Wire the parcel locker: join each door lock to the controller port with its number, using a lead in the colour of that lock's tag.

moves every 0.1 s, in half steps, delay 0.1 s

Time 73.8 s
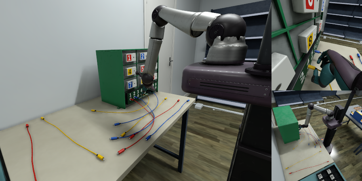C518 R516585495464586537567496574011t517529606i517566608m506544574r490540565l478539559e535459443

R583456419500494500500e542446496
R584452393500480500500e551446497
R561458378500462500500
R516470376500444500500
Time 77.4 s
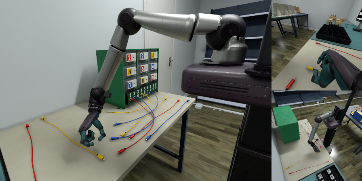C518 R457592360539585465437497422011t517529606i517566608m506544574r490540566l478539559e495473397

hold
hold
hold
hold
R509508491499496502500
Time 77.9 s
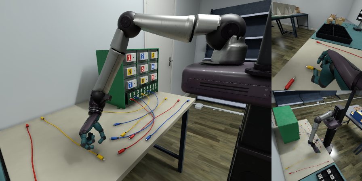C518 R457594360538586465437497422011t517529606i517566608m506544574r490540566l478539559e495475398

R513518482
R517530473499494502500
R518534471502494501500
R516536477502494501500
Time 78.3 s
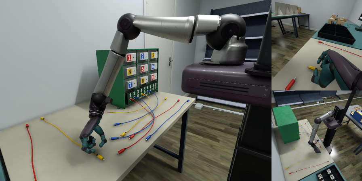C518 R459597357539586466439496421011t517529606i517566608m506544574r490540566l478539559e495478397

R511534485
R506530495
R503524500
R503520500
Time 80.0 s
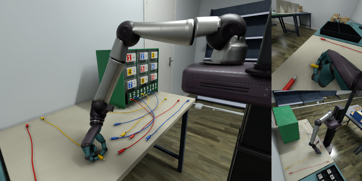C518 R460605355539586467440497420003t519533606i518558608m506544574r490540566l478539559e493484395

Rt499508497i501492496
Rt499508497i501491496m500500497r500500497l501501497
Rt499508497m500500497r500500497
Rm500500497r500500497l501500498
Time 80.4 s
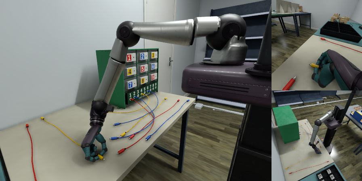C518 R460605355539586467441497420001t519534605i519557607m506544571r490540563l479540556e493485395

Rm500500497r500500497l500500498
Rm500500497r500500497l500500498
hold
Rm500500497r500501498l500501498
R504496498
R504484498
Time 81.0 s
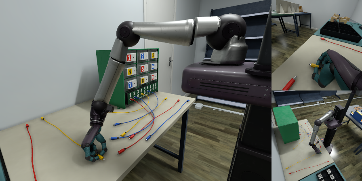C518 R460605355539586467441496420001t519535605i519557607m506544566r490540558l479540553e493485395

R503470500m500501498r500501499l500501498
R503456500t500507497i501493497
R504438505499502502500t501504498i501495498r499501499e509446514
R510420510500508500500t501503499i501496499r499501499e516424519
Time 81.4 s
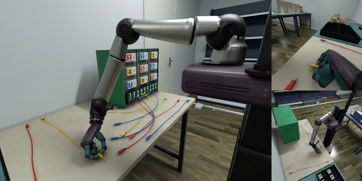C518 R460601354539586467441497420001t518535606i519557607m506545563r490541557l478542551e494481395

R521418530500524500500i501496498r499502499
R539432555498544499500l500500501
R557456578498562499500t500503498r500501500
R567474592500572500500
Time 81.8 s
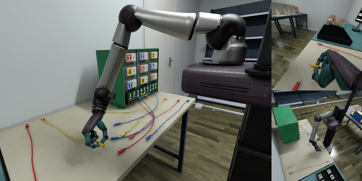C518 R462590358535586463432496427002t518534606i519557608m506545563r490543556l478542551e498468401

R570484598500578500500
R572488599500580500500
R573490597500580500500
R573490597500580500500
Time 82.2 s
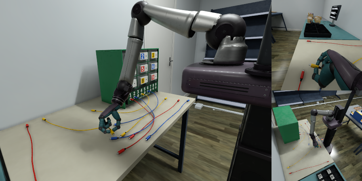C518 R472586373517586451408496461002t518534606i519557608m506545563r490543556l478542552e511461422

R573490594498578499500
R571490596501580498500
R570490598501580498500
R569490599501580498500t500504498
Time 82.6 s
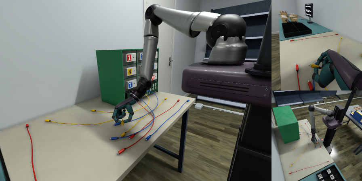C518 R482584388494585448400496504002t518534606i519557608m506545563r490543556l478542552e527459438

R569492599501580498500t501505498i501495497l501500500
R570492598501582498500t501506497i501494497
R570492598503582500500t501507497i501493497
R567494598503582500500t501508496i501492496l500500499
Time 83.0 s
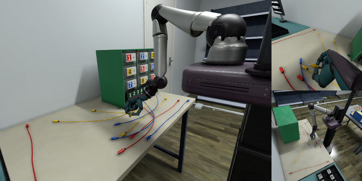C518 R492583404473586456412497547002t518534606i519557607m506545563r490543556l478542551e535458443

R563496597502580501500r500500499
R559500599500580500500t501509496
R555502601500580500500t501510495i502491495
R552506602500580500500
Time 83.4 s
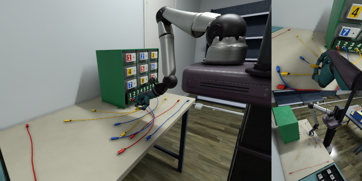C518 R502582421457586473442496581001t518534606i519556608m506545563r490543556l478542551e542460447

R547508603500580500500
R546512604500580500500
R544512606501582498500
R542512606501582498500
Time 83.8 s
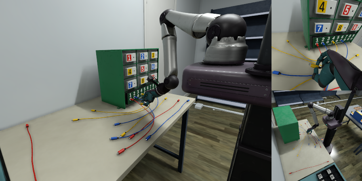C518 R510583438449586494483497598001t519534606i519557608m506545563r490543556l478542551e548462450

R543512605501582498500
R540512605503580500500
R538512601502576501500
R531512597500572500500
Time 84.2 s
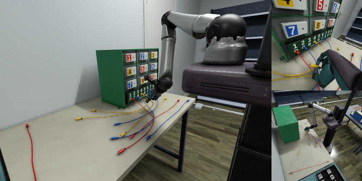C518 R517586457452586517528496596001t519534606i519557608m506545563r490543556l478542551e550464452

R515512592500562500500
R492512590500550500500t501508496i501492496
R469510584500534500500t501509496i501491496
R453510572500520500500t501506497i500494497
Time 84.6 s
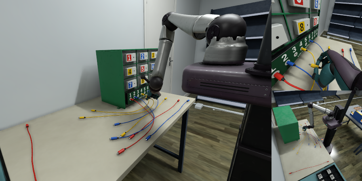C518 R520588473461586533560496580001t519534606i519557608m506545563r490543556l478542551e550465452

R449506557t501504498i500496498
R455504542
R468502527r500500501l501500501
R482500514
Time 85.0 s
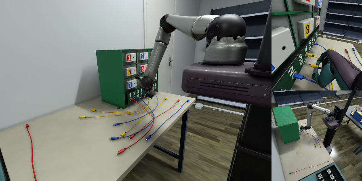C518 R513589484464586537567496574002t519534606i518557608m506545563r490543556l478542551e547467452

hold
hold
hold
hold
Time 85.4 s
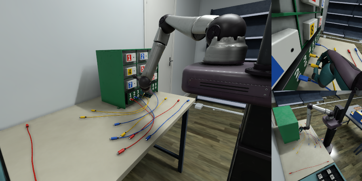C518 R510589486464586537567496574002t519534606i518557608m506545563r490543557l479542551e546468451

R496500502
R490502507
R486502509
R486500509
R490498507e499508502
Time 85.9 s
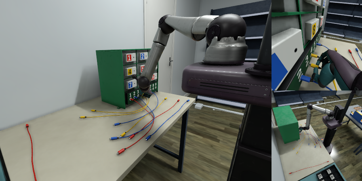C518 R509590487464586537567496574002t519534606i518557608m506545563r490543557l479542551e546468451

R491498506e503504502
R494498505
R493496507
Rt501505498i501494497
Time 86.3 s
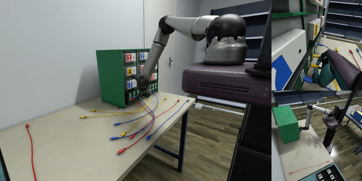C518 R507590488464586536567496574002t519534606i518557608m506545563r490543557l479542551e546469452

Rt501506498i501493497r500500499
Rt501507497i501492496
Rt502508497i502491496
Rt502509496i502491495
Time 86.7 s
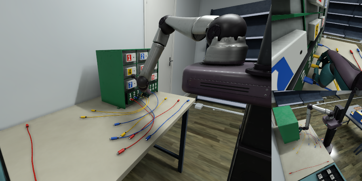C518 R507590488464586536567496574001t518534606i518557608m506545563r490543556l479542551e546469452

Ri502490495l500500499
Rt503515492i503485491m500500501l500499500
Rt504522487i505480486
R493498503t504522486i505480485
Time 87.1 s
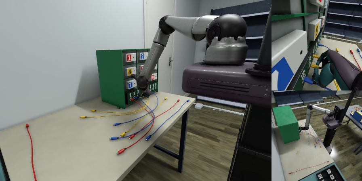C518 R507590488464586536567496574001t518535606i519556608m506545563r490543556l478541551e546469452

R489498505t504523486i505479485m500500499l500501500
R484498508t504522486
R480496510
R478496514
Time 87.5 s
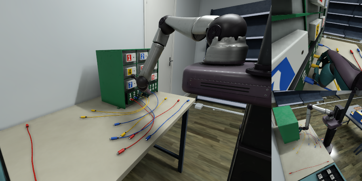C518 R506590489464586536567497574000t517535606i518557608m506545563r490543556l478542551e546469452

R475496514
R474496516
Rt503522486
hold
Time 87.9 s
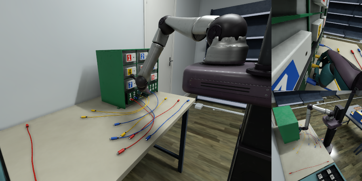C518 R505590490464586536567497574000t517536606i518557608m506545563r490543556l478542551e545469451

R481496509
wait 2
R489498505
R496498502
R501498498
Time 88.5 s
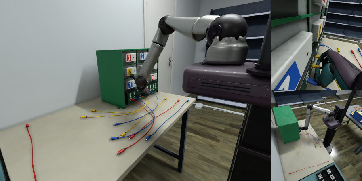C518 R505590490464586536567497574000t515536605i518557609m506545563r490543556l478542551e545469451

R506500495
R506500495501500498500
hold
hold
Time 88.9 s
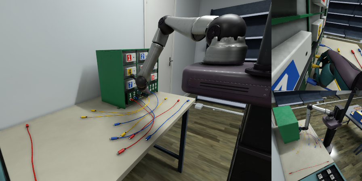C518 R505590490464586536567497574000t516536606i518557609m506545563r490543556l478542551e545469451

Rt503517490i504483489
R502498497t501506497i501493497
Rt500499500i500501500
Rt500497500i500503500
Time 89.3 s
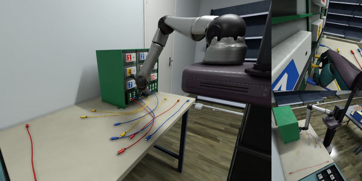C518 R505590490464586537567496574001t516535606i518557609m506545563r490543556l478542551e545469451

Rt500495500i500505499
Rt500490501i499509499m500499505r500500503l501498502
Rt500489502i499507499m500499506r500499504l500499503
Rt500489502m500500506r500498507l500499504
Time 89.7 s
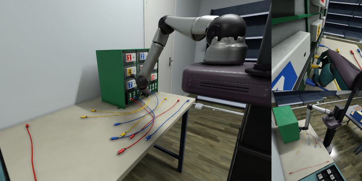C518 R506589490465586537567496574006t517533606i518563608m506544565r490543557l478541552e545469451

R497498493t500489501m500500506l500499503
R503486490t500488500i499505501m500500506r500500503l501498504
R510472483t500488500m500500502r500500502
R524464470t500488501i499504502m500500502r500500502l501499503
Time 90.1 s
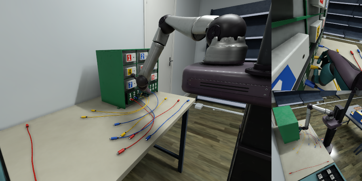C518 R507588490464586537567496574012t518528605i517566607m506544573r490541563l478539557e546468451

R538460461i500500501m500500501r500499503
R563456447t500505499i500498500r500500502
R582454431500498500500t500509499m500500501r500499501l500500501e538450495
R590452407500486500500e544446494
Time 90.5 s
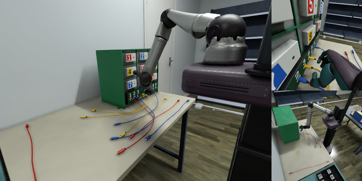C518 R513582483464586537567496574019t518522606i517567608m506544574r490541566l479539559e548461450

R579454387500470500500e542450493
R542464384500448500500t500502500
R498478393500434500500
R465490405500424500500
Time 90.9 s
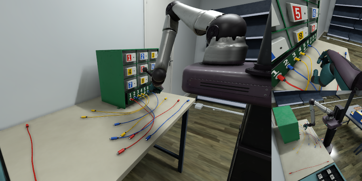C518 R523575466459586530552496585012t518528606i517566608m506544574r490540566l479539559e555453449

R448496411499422502500t500500501
R444498413499420502500
R444498413499420502500
R443498415500418500500
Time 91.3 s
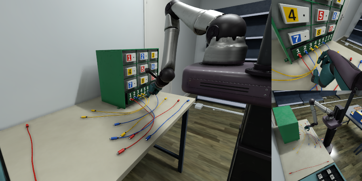C518 R515574451450586509512496599011t518529607i517566608m506544574r490540566l479539559e554452448

R442498416500418500500
R442498416500418500500
R443498415499420502500
R443498415499420502500
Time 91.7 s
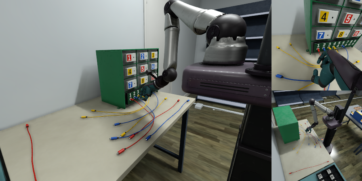C518 R505574437451586486467496594011t518529607i517566608m506544574r490540566l479539559e552451447

R442498416499420502500
R441498418499418502500
R442498416500418500500
R441498418500418500500
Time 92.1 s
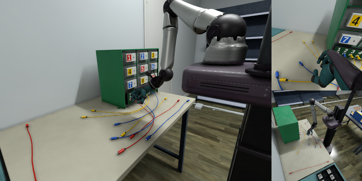C518 R496574422462586466429497570011t518529607i517566608m506544574r490540566l479539559e551450446

R439498414500420500500
R437498413499420502500
R435500406499420502500
R426502395502420501500
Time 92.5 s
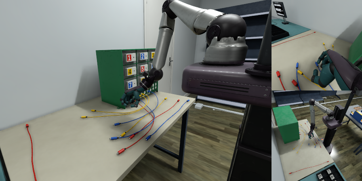C518 R487574407481586452405497532011t518529607i517566608m506544574r490540566l479539559e549451446

R413504381502422501500e419536479
R405506365502428501500e370524441
R402510353500436500500e343514406
R402512345500444500500e343514386
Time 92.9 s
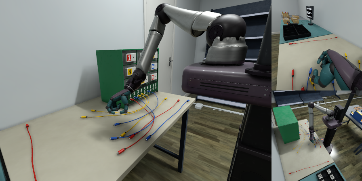C518 R473575388502586448401496490011t518529607i517566608m506544574r490540566l479539559e539456444

R401514343500452500500e354520375
R401514343500460500500e368524365
R401514343500464500500e382528356
R401514343500464500500e395534345
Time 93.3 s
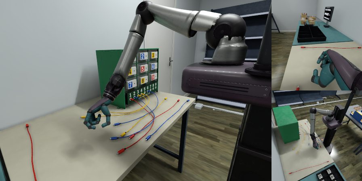C518 R457578363516586451407497463011t518529607i517566608m506544574r490540566l479539559e514459425

R403516344500464503500
R405514348500466503500
R409516353500468503500
R419520365500472500500e454572358
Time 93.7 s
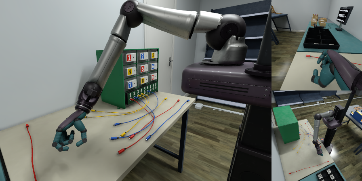C518 R441581339525586455416496446011t518529607i517566608m506544574r490540566l479539559e498465400

R434530383500474500500e468586381
R457544412500482500500e478592418
R476556441500488503500
R490556466
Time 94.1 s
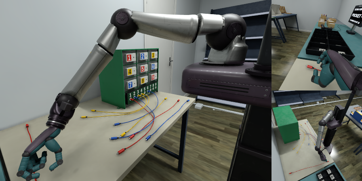C518 R431586321532585459425497434011t518529607i517566608m506544574r490540566l479539559e491478379

R498546482
R503528492
R505514496500500500500
hold
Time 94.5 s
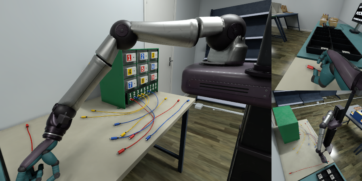C518 R430594317532586460426496433011t518529607i517566608m506544574r490540566l479539559e490487375

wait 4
R502496501
hold
hold
R506506492
R510516480500498500500
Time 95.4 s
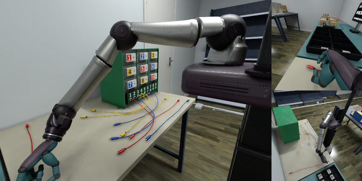C518 R430594317532586460426497433011t518529607i517566608m506544574r490540566l479539559e490488375

R512528469
R512534467500496500500
R510536475
R506534485
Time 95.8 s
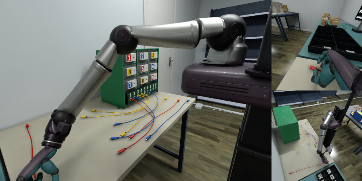C518 R431598313533586460427497432011t518529607i517566608m506544574r490540566l479539559e490492372

R505530494
R504524498
R504518498
R503514500
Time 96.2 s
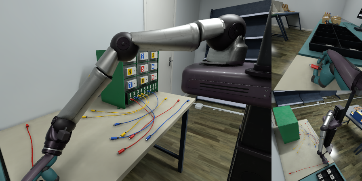C518 R431604312533586461427497432011t518529607i517566608m506544574r490540566l479539559e491497370

hold
hold
hold
Rt499504500i501495500
hold
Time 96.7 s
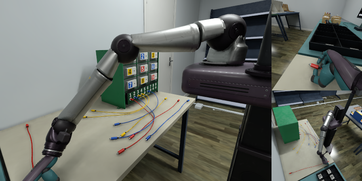C518 R431604312533586461427497432011t519529606i517566608m506544574r490540566l479539559e491499369

Ri501495500
Ri500495500
Rt498502501i500495500
Ri500495500
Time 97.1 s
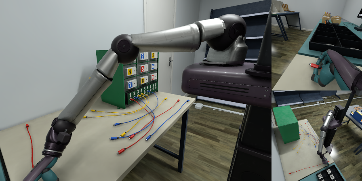C518 R431605311533586461427497432005t519532606i518560608m506544574r490540566l479539559e491499369

Ri500499500
Rt499501499i500497498m500500499r500500499
Rt499505497i501494496m500500497r500500497l501501498
Rt500508496i502492495
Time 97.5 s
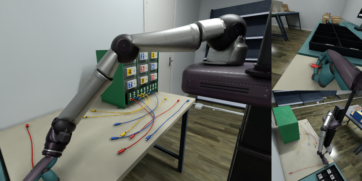C518 R431604311533586461427497432003t519533606i518558608m506544574r490540566l479539559e491499369

Rt500507497m500500497r500500497l501501497
Rt500508497i502492496m500500497r500500497l501500497
Rm500500497r500500497
Ri501491496m500500497r500500497l500500498
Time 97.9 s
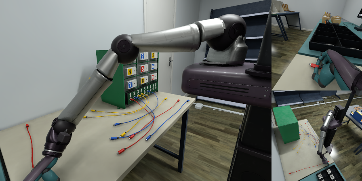C518 R431605311533586461427497432001t519535605i519557607m506544570r490540562l479540556e491499369

Rm500500497r500500497l500500498
hold
Rm500500497r500501497l500501498
R504496501
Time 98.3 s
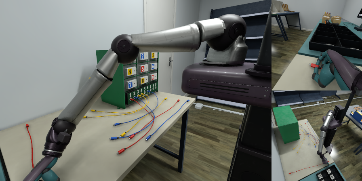C518 R431605311533586461427497432001t519535605i519557607m507544566r491540559l479539553e491499369

R504482501
R504468501m500501498r499501499l500501499
R503456500t500505498i501494497
R505442504t500502499i500496498r499501499l500501499e497448515
